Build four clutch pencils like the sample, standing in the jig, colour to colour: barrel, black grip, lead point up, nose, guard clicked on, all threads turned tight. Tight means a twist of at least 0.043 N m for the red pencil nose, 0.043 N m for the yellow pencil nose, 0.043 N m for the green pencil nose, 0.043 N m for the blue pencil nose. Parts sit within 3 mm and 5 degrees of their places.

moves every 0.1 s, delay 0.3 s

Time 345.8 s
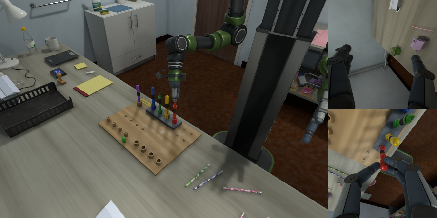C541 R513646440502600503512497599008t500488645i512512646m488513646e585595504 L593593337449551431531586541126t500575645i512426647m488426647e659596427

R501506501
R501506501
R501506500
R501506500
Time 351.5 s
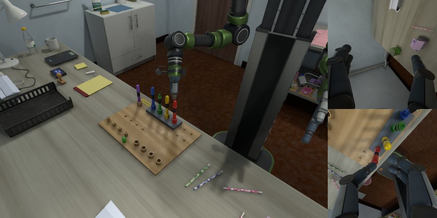C541 R511644446500600500500500600024t500479645i512520647m488520646e588594504 L593592337449551431531586541126t500575645i512426647m488426647e659596426

R448482472500477499500t500501500i500499500
R448484471500476499500t500504498i500497499m500497499
R448485471500476500500t500501500i500499500m500500501
R448487471499476500500
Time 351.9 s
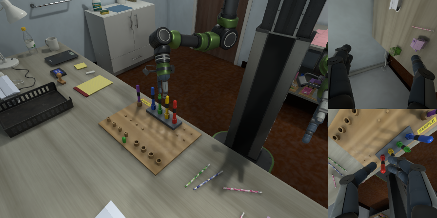C541 R497637438500600500478500598024t500479645i512520647m488520646e572596496 L593593337449551431531586541126t500575645i512426647m488426647e659596426

R448488471499476500500m500501501
R448490471500477500500
R448491471500477500500
R449494472500477500500
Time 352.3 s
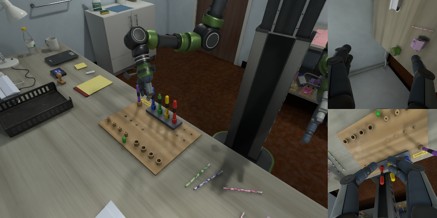C541 R479633427501600500452500588022t500480645i512519646m488520647e549591484 L593592337449551431531586541126t500575645i512426647m488426647e659596427

R453497474500478500500
R464502479500483500500
R476506486499488501500
R488506493
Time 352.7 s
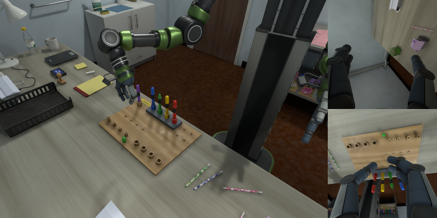C541 R461631417501600500430500571022t500480645i512519646m488520647e527579472 L593592337449551431531586541126t500575645i512426647m488426647e659596427

R496503498499497501500
hold
R502499501
hold
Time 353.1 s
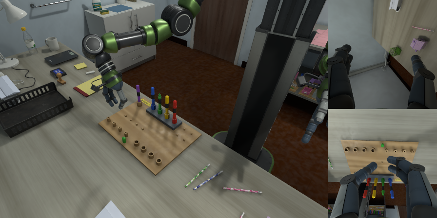C541 R452633412501600500421501561022t500480645i512519646m488520647e514566464 L592592337449551431531586541126t500575645i512426647m488426647e659596427

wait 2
R501501501 L501501500
R501505501e498504498 L502505501e499506499
R501511501e498511498 L502512501e499513499
R502519500e498519498 L502520501e499521499
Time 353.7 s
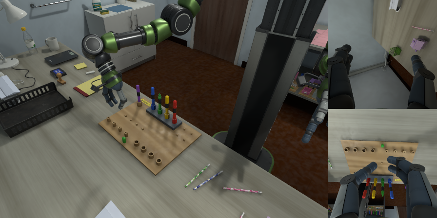C541 R452633412500600500420500560022t500480645i512519646m488520647e513566464 L593593337449551431531586541126t500575645i512426647m488426647e659596427

R502525500e498522498 L501526500e500525500
R502530500e498523498 L501531500e501526501
R501530501e498523498 L501531500e501526502
R501526501e498523498 L501527501e500526500
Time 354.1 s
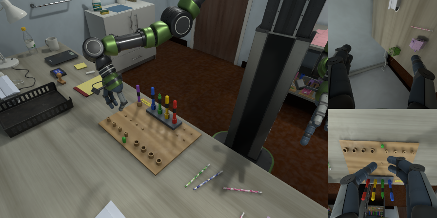C541 R452636412501600500420500560022t500480645i512519646m488520647e513569464 L593596337449551431531586541126t500575645i512426647m488426647e660599427

R501524501e498523499 L502524501e499526499
R502524501e498523498 L501524501e499526499
R502524500e498523498 L501524500e499525499
R502523500e499523498 L501524500e499525499
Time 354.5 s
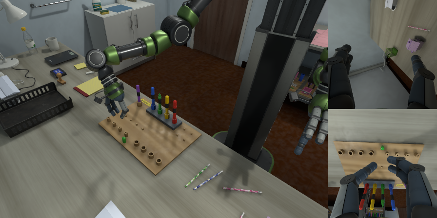C541 R452647412501600500420501560022t500480645i512519646m488520647e513578464 L593607337449551431531586541126t500575645i512426647m488426647e660608428

R501523500e498523498 L501524500e499525499
R501524501e498523499 L502525500e499526499
R501524501e498523499 L502525501e499526499
R501524501e499524499 L502525501e499526499
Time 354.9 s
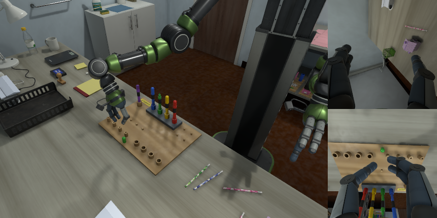C541 R452655412501600500420501560022t500480645i512519646m488520647e513586464 L593615337449551431531586541126t500575645i512426647m488426647e660616428

R502523501e499524499 L501524501e499526499
R502523501e499524499 L501524500e499525499
R502523500e499523498 L501524500e499525499
R501523500e498523498 L501524500e499525499
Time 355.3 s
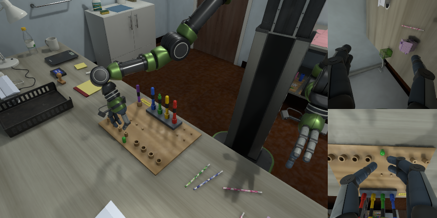C541 R452664412501600500420501560022t500480645i512519646m488520647e513595464 L593624337449551431531586541126t500575645i512426647m488426647e660625428

R501522500e498523498 L501522501e498526498
R501517501e499524499 L501517501e497525496
R501510501e499517499 L501511500e497518496
hold
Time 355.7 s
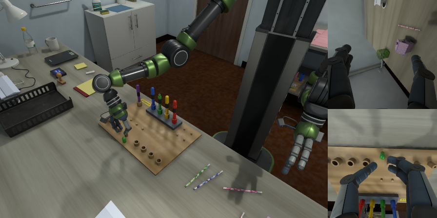C541 R452672412501600500420501560022t500480645i512519646m488520647e513603464 L593632337449551431531586541126t500575645i512426647m488426647e660634428

L501501500
hold
hold
hold
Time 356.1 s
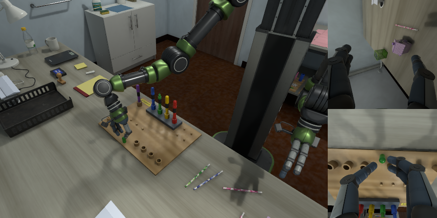C541 R452677412501600500420500560022t500480645i512519646m488520647e513610464 L593637337449551431531586541126t500575645i512426647m488426647e659640427

R502503499
R503507499
R504513499
R503516500
R502517501
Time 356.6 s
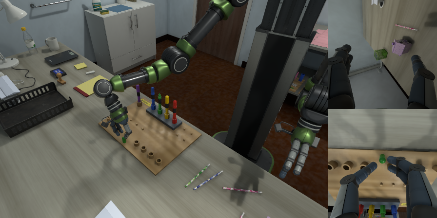C541 R452677412501600500420501560022t500480645i512519646m488520647e513610464 L593637337449551431531586541126t500575645i512426647m488426647e659640427

R501514501
R501510501
R501506500
hold
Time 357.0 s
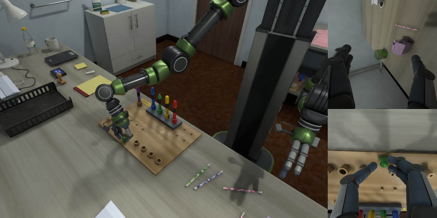C541 R453683412501600500420501560022t500480645i512519646m488520647e513610463 L593637337449551431531586541126t500575645i512426647m488426647e659640427

hold
hold
Rt500504500i500496500m500494499
Rt500505500i500495500
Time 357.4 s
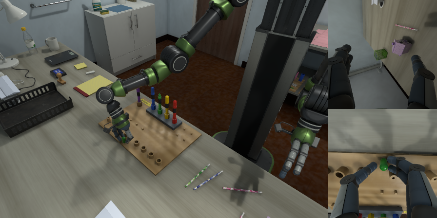C541 R453685412501600500420500560022t500480645i512519646m488520647e512609463 L593637337449551431531586541126t500575645i512426647m488426647e659640427

Rt500505500m500494500
Rt500505500i500495500m500495500
Rt500505500i500495500m500495500
Rt500501500i500495500m500499500
Rt500502499i500499499m500498499
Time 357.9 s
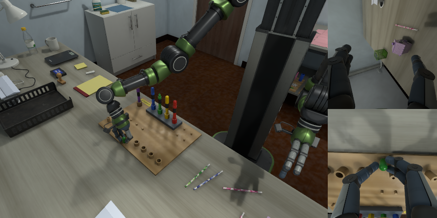C541 R453685412500600500420500560012t500485645i512514646m488514647e512609463 L593637337449551431531586541126t500575645i512426647m488426647e659640427

Rt500505497i500498498m500496498
R501499501t500507497i500497498m500495498
R501497501t500505498i500497499
R501495501
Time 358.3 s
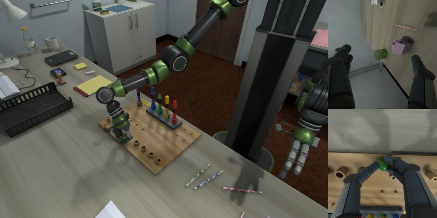C541 R453685412500600500420500560010t500486646i512512647m488513647e512609463 L593637337449551431531586541126t500575645i512426647m488426647e659640427

R501491501i500496499
R501488501
R501486500
R501487500
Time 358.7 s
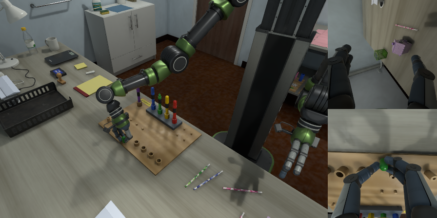C541 R453685412500600500420500560008t500487645i512513646m488512647e512609463 L593637337449551431531586541126t500575645i512426647m488426647e659640427

R502490500
Rt500505499
Rm500495498
hold
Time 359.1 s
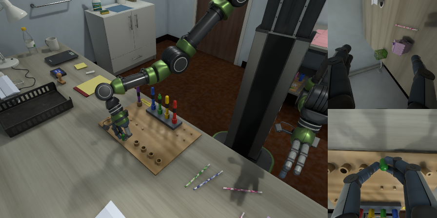C541 R453681412500600500420500560008t500487645i512512646m488512647e513610464 L593637337449551431531586541126t500575645i512426647m488426647e659640427

Rt500505498
R501497501i500495498
R501489501
R502478502500501500500
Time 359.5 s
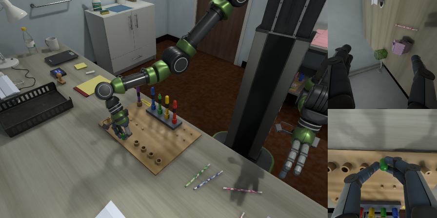C541 R453680412500600500420500560008t500487645i512512646m488512647e513610464 L593637337449551431531586541126t500575645i512426647m488426647e659640427

R505463505500503500500t500506498m500494498
R509451510500507501500
R515446516499515502500
R522446523497522503500
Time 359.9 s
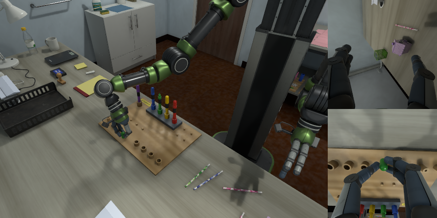C541 R453676412500600500421500561008t500487645i512512646m488512647e514611464 L593637337449551431531586541126t500575645i512426647m488426647e659640427

R529451530496527502500
R534456535497529501500
R537463540499530499500
R539470542501531498500
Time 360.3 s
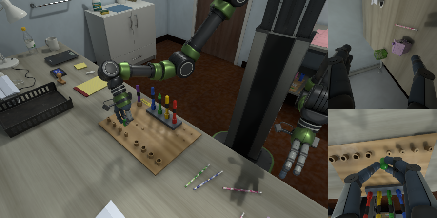C541 R458658418498600498433500574007t500488645i512512646m488511646e521619469 L593637337449551431531586541126t500575645i512426647m488426647e659640427

R540476544502532497500
R542482545503532496500
R542487546503533497500
R543492547503534497500
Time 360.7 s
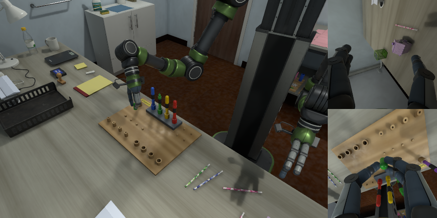C541 R470646431497600497462501593007t500488645i512512646m488511646e533629479 L593637337449551431531586541126t500575645i512426647m488426647e659640427

R542498546502535498500
R540503543501533499500
R532509534501526500500
R522511524501518500500
